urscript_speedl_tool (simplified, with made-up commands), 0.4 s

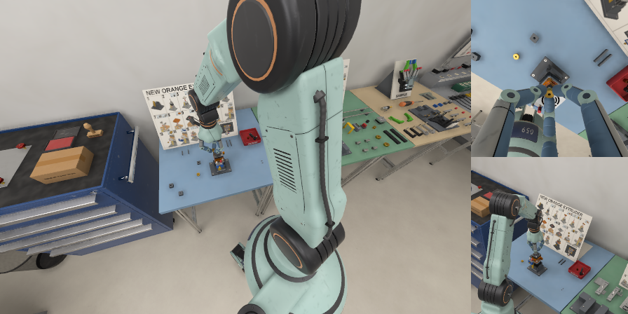R -97 541 423, 0 100 1, 90 0 43, 10, tips 0 -13 146, 11 7 146, -11 6 145. Base. Camera 678, 0 82 58, 100 0 0

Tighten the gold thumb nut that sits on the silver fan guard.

speedl(in_tool([-0.001, 0.001, 0.000, -0.02, -0.01, 2.08]), a=5)
rq_move(255)
set_thumb([0.000, 0.000, 0.000])
set_index([0.000, 0.000, 0.000])
set_middle([0.000, 0.000, 0.000])
set_base([0.000, 0.000, 0.000])
